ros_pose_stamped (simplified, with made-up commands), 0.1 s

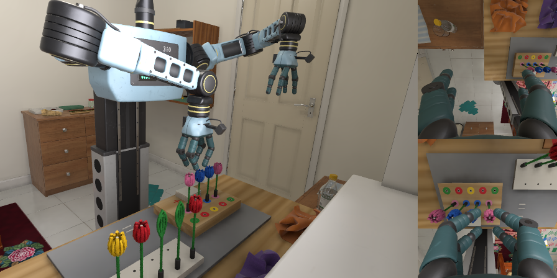R 368 -52 206, 0 0 -100, 1 -100 0, 19, tips 19 -18 131, 19 18 131, -19 17 131, -19 -18 131. L 427 315 406, 0 0 -100, 0 -100 0, 112, tips 19 66 131, 19 -66 131, -19 -66 131, -19 66 131. Base. Camera 825 -554 465, -61 74 -27, 76 65 7
right_pose: {position: {x: 0.3677, y: -0.0519, z: 0.2059}, orientation: {x: -1.000, y: -0.007, z: 0.001, w: 0.001}}
right_gripper: {position: 0.0190}
right_thumb: {thumb_x: 0.0187, thumb_y: -0.0175, thumb_z: 0.1309}
right_index: {index_x: 0.0186, index_y: 0.0177, index_z: 0.1309}
right_middle: {middle_x: -0.0186, middle_y: 0.0174, middle_z: 0.1309}
right_ring: {ring_x: -0.0186, ring_y: -0.0176, ring_z: 0.1308}
left_pose: {position: {x: 0.4268, y: 0.3152, z: 0.4056}, orientation: {x: 1.000, y: 0.000, z: 0.000, w: 0.001}}
left_gripper: {position: 0.1117}
left_thumb: {thumb_x: 0.0186, thumb_y: 0.0661, thumb_z: 0.1310}
left_index: {index_x: 0.0186, index_y: -0.0661, index_z: 0.1310}
left_middle: {middle_x: -0.0186, middle_y: -0.0661, middle_z: 0.1310}
left_ring: {ring_x: -0.0186, ring_y: 0.0661, ring_z: 0.1310}
base: {forward: 0.0000, left: 0.0000, turn_left: 0.000}

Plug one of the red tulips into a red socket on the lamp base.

right_pose: {position: {x: 0.4152, y: -0.1005, z: 0.2133}, orientation: {x: -1.000, y: -0.003, z: 0.001, w: 0.000}}
right_gripper: {position: 0.0200}
right_thumb: {thumb_x: 0.0187, thumb_y: -0.0178, thumb_z: 0.1310}
right_index: {index_x: 0.0186, index_y: 0.0184, index_z: 0.1310}
right_middle: {middle_x: -0.0186, middle_y: 0.0181, middle_z: 0.1311}
right_ring: {ring_x: -0.0186, ring_y: -0.0184, ring_z: 0.1309}
left_pose: {position: {x: 0.4280, y: 0.3149, z: 0.4049}, orientation: {x: 1.000, y: 0.000, z: -0.001, w: 0.000}}
